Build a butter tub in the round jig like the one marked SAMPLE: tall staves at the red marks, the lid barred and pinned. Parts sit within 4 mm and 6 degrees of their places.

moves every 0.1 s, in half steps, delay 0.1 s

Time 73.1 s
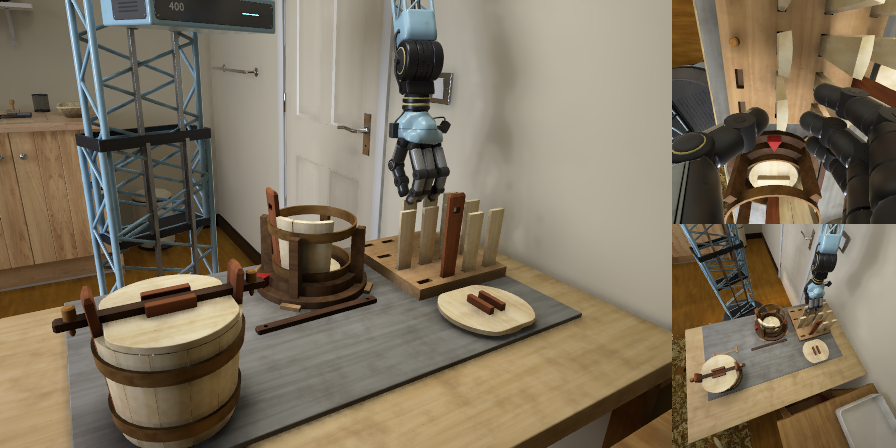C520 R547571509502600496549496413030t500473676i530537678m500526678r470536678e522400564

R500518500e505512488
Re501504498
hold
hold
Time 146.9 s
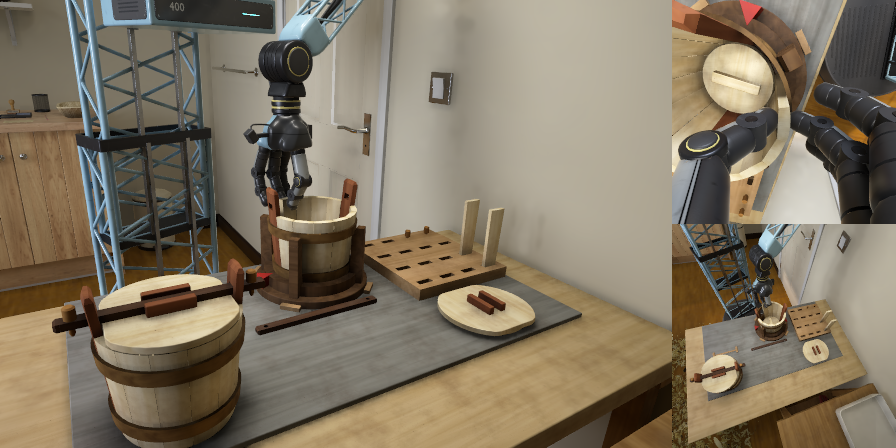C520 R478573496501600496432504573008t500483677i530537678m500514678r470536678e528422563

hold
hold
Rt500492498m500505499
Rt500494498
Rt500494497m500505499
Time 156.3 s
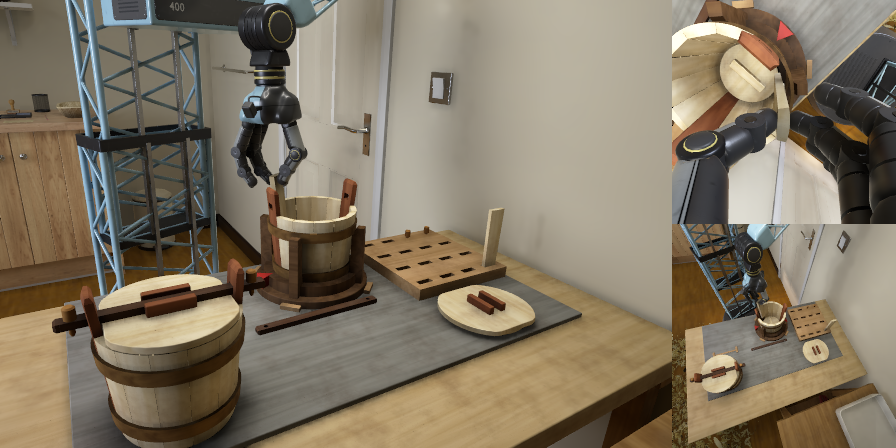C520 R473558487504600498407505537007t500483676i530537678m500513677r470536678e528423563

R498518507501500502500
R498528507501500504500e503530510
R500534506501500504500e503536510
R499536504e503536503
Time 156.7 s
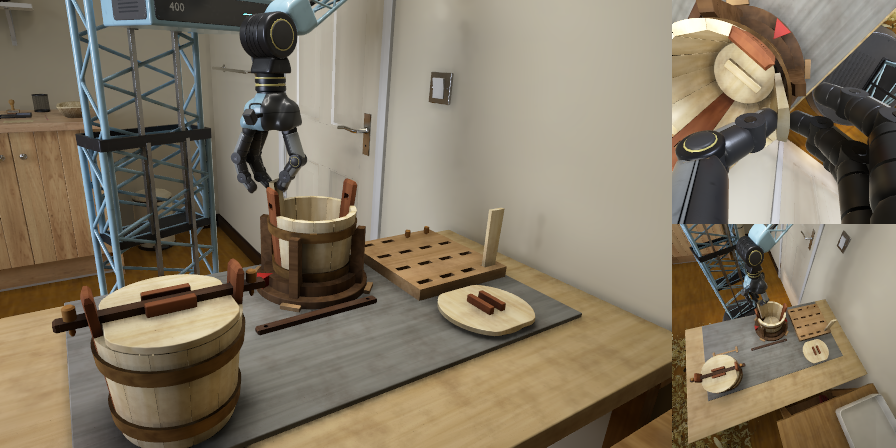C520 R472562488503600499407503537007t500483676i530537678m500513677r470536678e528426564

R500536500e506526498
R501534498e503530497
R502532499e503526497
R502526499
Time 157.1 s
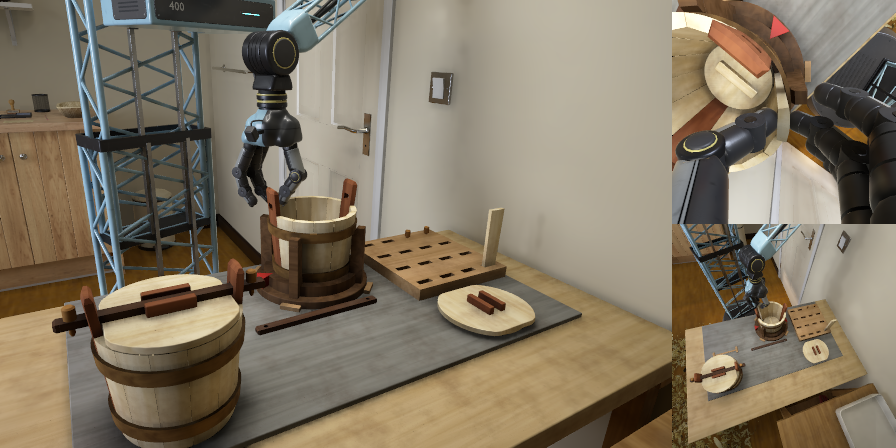C520 R473569488502600499407502537007t500483676i530537678m500513677r470536678e529433564

R500520500
R498514501
R500504500
hold
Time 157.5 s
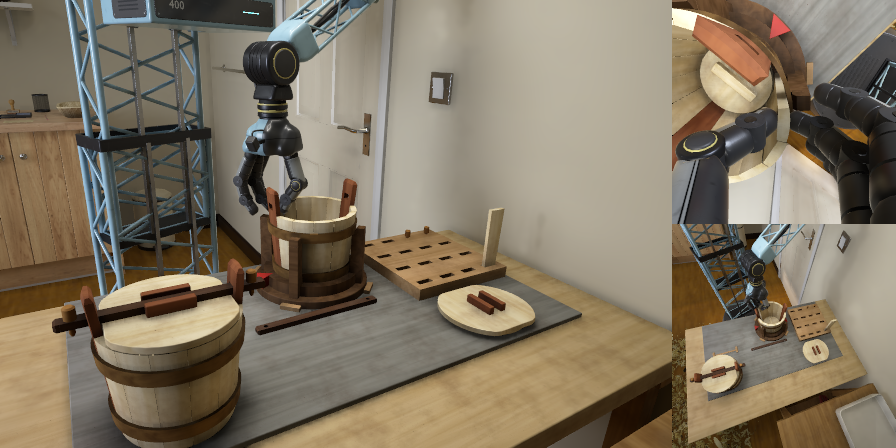C520 R473573488502600499407502537007t500483675i530537678m500513677r470536678e529437563

hold
Rt500491500m500505499
Rt500491499
Rt500492498
Rt500492499m500506499
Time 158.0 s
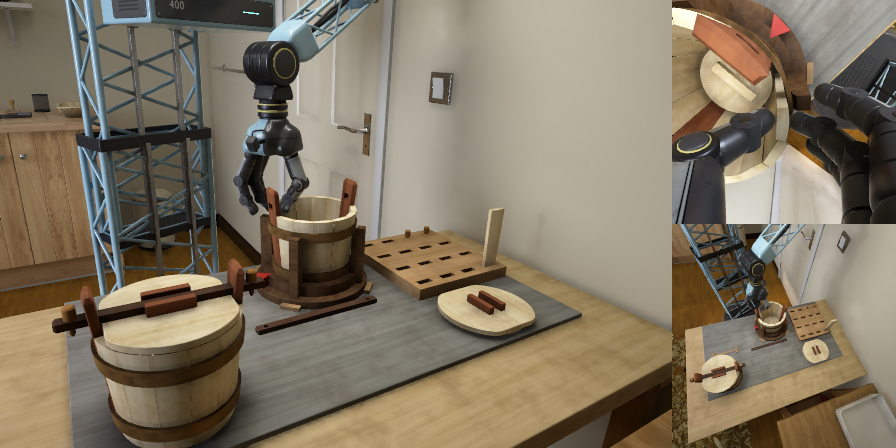C520 R473573488502600499407502537016t500477675i530537678m500516676r470536678e529437563

Rt500496501m500508501
Rt500499502m500509502
hold
hold
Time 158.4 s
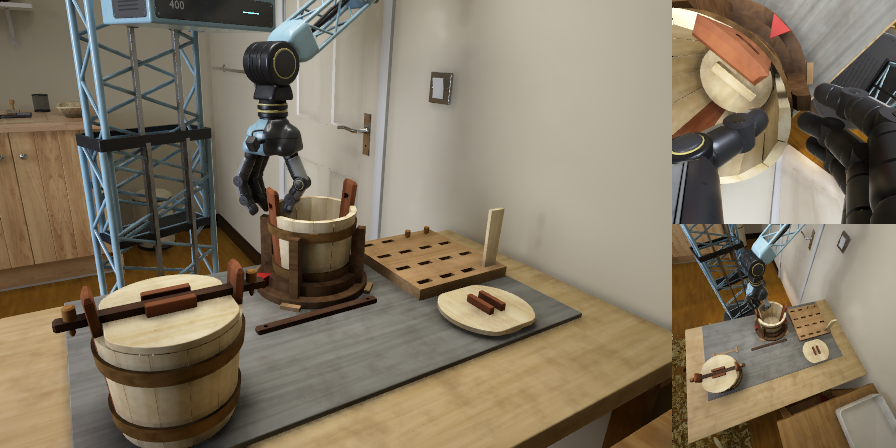C520 R473573488502600499407502537029t500472675i530537678m500525677r470536678e529437563

hold
hold
R498486501
R498468501500498500500e499476511
R498442501500486500500e498458521
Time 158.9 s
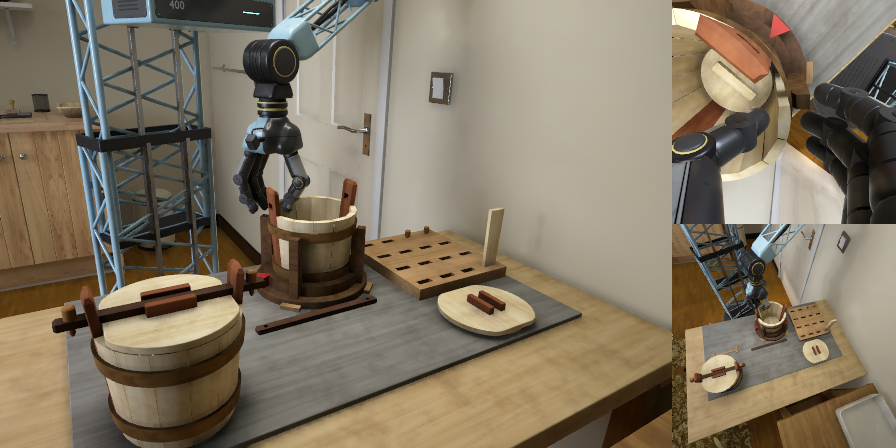C520 R473571488502600499407502537030t500473676i530537678m500527678r470536678e529436563

R502420501501470502500e493448533
R527406501501448502500e488434553
R554406501501428502500e483436571
R588428504499418504500e476450579
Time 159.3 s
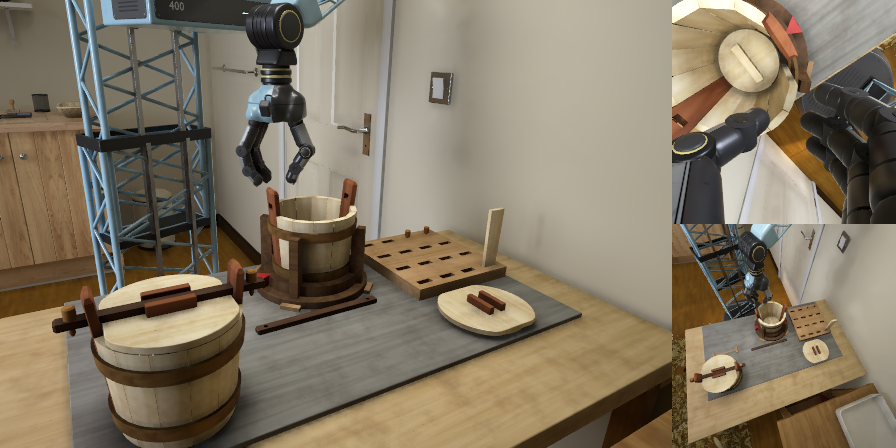C520 R476555488502600499401502510030t500473676i530537678m500527678r470536678e528426570

R614458506499416504500e478472579
R630488505499422502500e482498569
R634504504501430502500e488514555
R632516505501434502500e494524537
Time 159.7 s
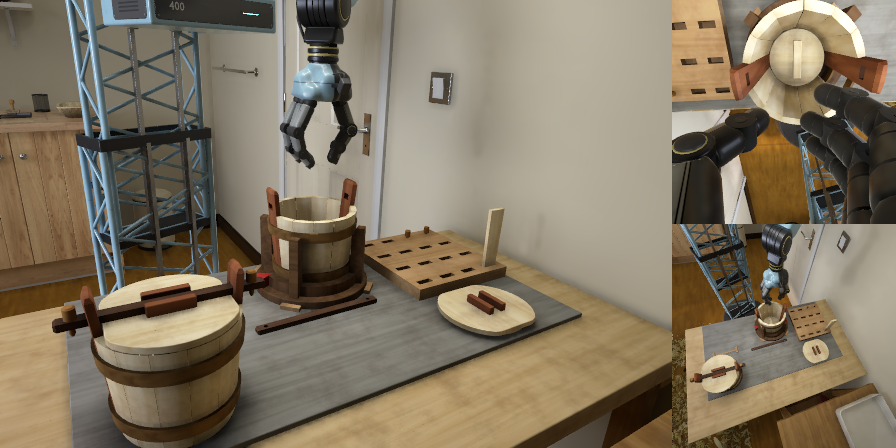C520 R499547489500600499411499454030t500473676i530537678m500527678r470536678e523419586

R630520505498436501500e495526528
R629524508498438499500e497528519
R629522508498440499500e499530513
R629522508498440501500e502530506
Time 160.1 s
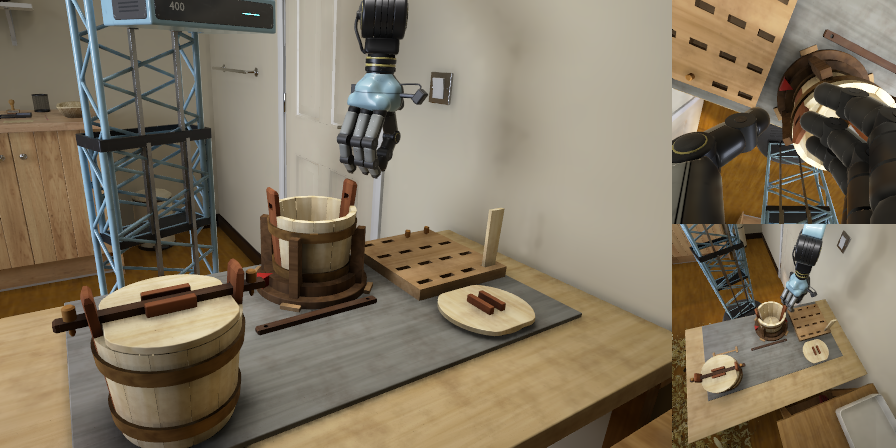C520 R527551491498600498441498419030t500473676i530537678m500527678r470536678e522425592

R631524507498438499500e504534499
R630524505499438498500e506536492
R628522506499440498500e509536481
R628522506498440499500e509536479
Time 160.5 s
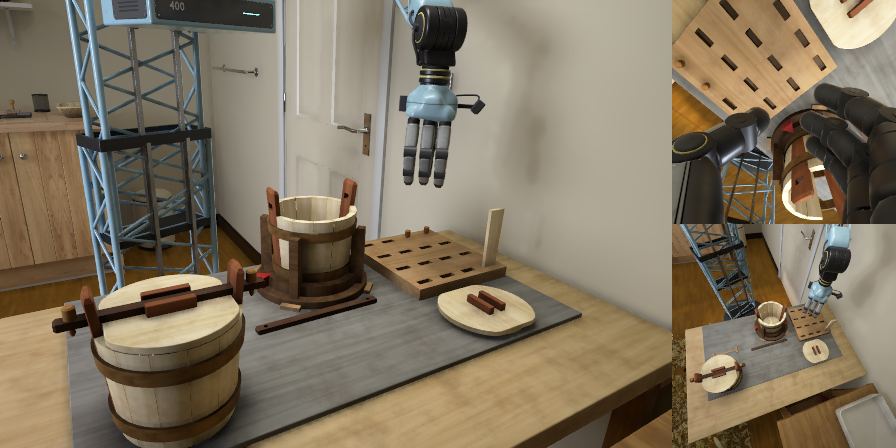C520 R554556492498600497481497402030t500473676i530537678m500527678r470536678e523432592

R628522506497438497500e509536475
R626522506499440496500e511538466
R619522504499442496500
R590532502499450496500
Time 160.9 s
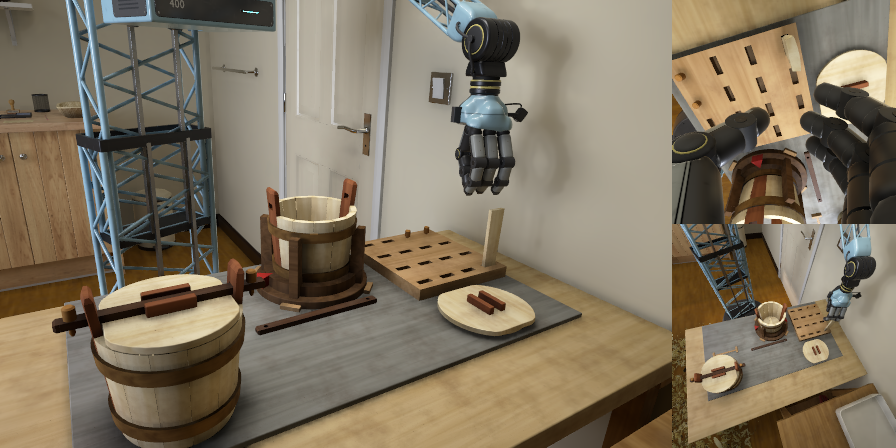C520 R580561493500600496525496403030t500473676i530537678m500527678r470536678e525440586

R561534502499460496500
R527546501499474496500e503538482
R508550498501488496500
R497546497501496498500
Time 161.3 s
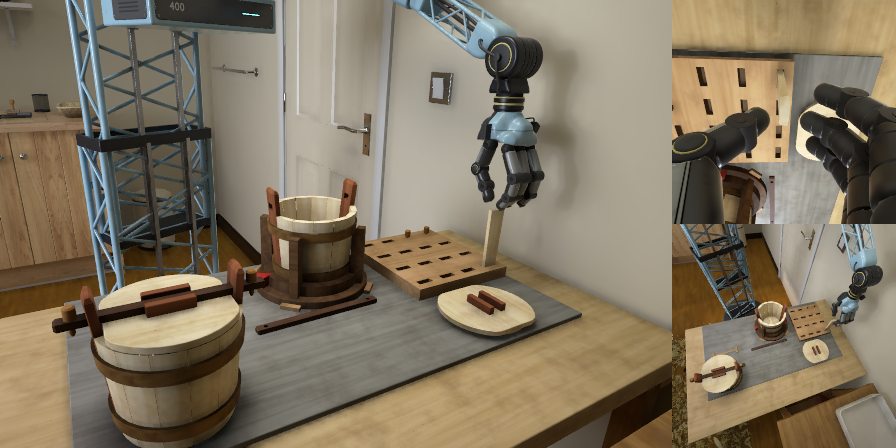C520 R592569494502600495549495413030t500473676i530537678m500527678r470536678e527447580

R497534497
R498520499
hold
hold
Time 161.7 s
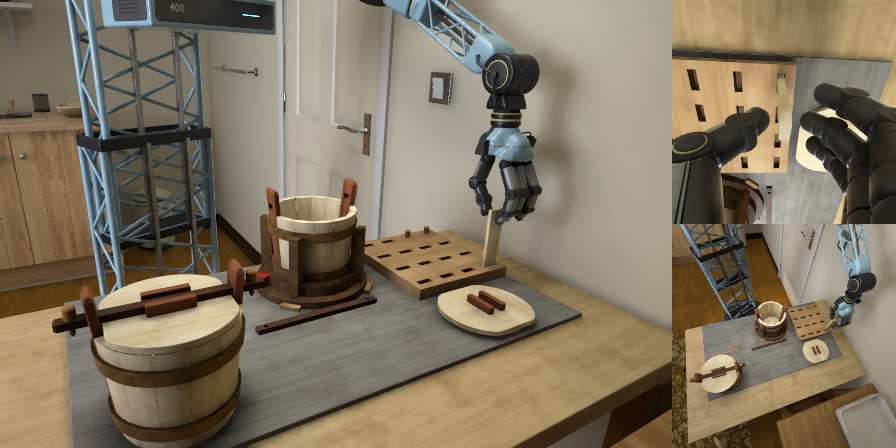C520 R591575494503600496550495413030t500473676i530537678m500527678r470536678e527452577

hold
Rt500510500m500494500
hold
Rm500494500
Rm500493500
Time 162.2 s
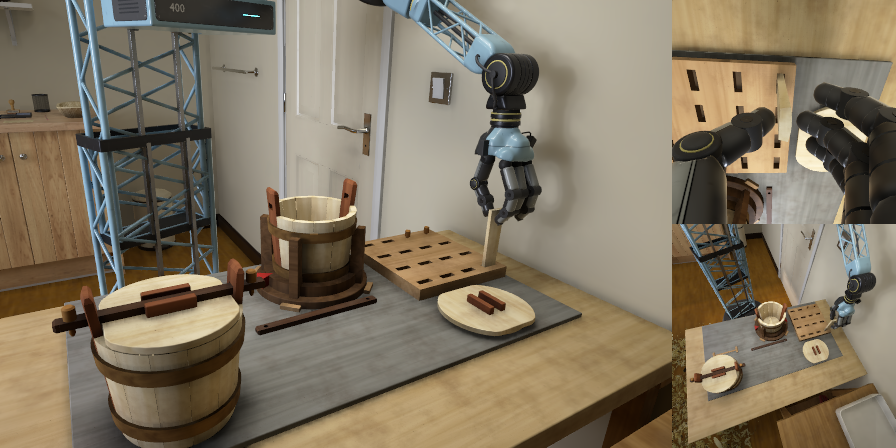C520 R591575494503600496550495413018t500481676i530537678m500522678r470536678e527452577

Rm500493499
Rm500492499
Rm500492498
Rm500492498
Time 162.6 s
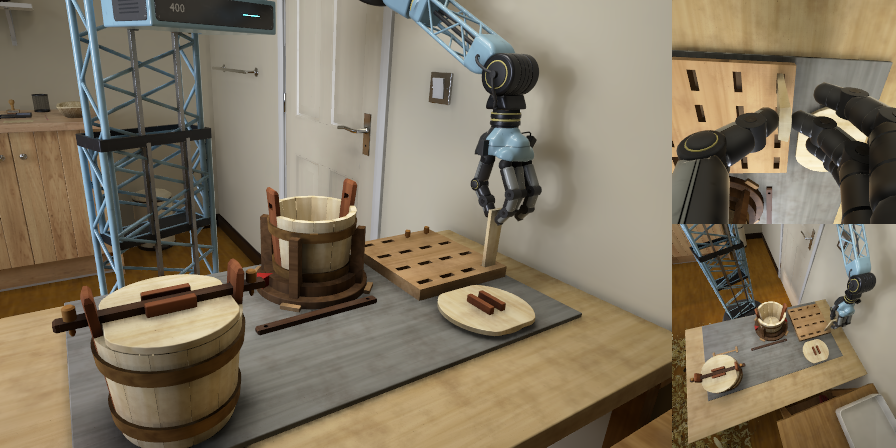C520 R591575494503600496550495413010t500483676i530537678m500516678r470536678e527452577

Rm500492498
Rt500502499
Rt500504498
Rt500505498
R500498500t500507497
R500484500
